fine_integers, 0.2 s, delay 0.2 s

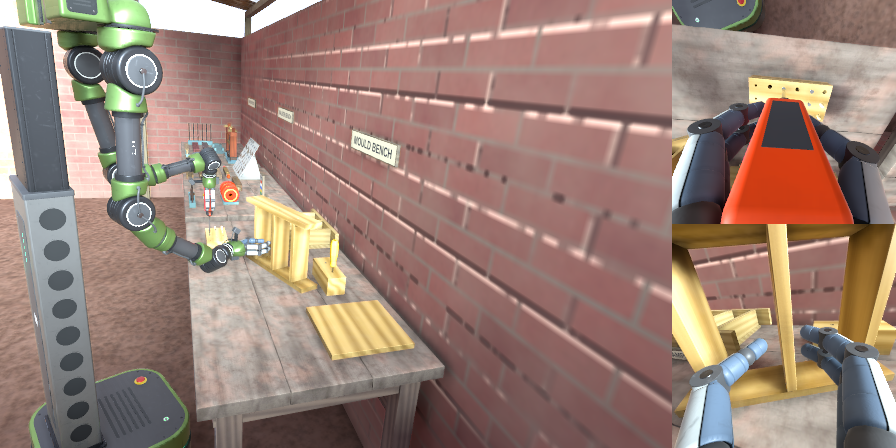R 547 -156 133, 99 -13 0, -13 -99 0, 36, tips 0 -27 145, 12 26 146, -12 26 147. L 526 246 178, 0 0 -100, 39 92 0, 35, tips 0 26 144, 12 -26 146, -12 -26 146. Base. Camera -316 -1448 745, 66 69 -31, 74 -67 8
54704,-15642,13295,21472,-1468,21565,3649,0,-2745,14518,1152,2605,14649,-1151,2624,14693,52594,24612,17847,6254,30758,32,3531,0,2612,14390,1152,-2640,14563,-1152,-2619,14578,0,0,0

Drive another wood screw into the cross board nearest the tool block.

54751,-15627,13286,21475,-1467,21561,3655,0,-2753,14513,1151,2612,14622,-1152,2637,14687,52542,24621,17383,6261,30803,5,2049,0,-602,12975,1151,34,13653,-1152,42,13658,-1,-1,0
